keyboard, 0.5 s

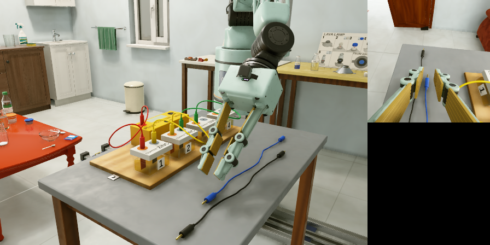R 68 306 608, -45 71 -55, -77 0 64, 30. Camera 388, 0 32 95, 100 0 0

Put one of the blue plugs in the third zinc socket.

> a1 f44 x11
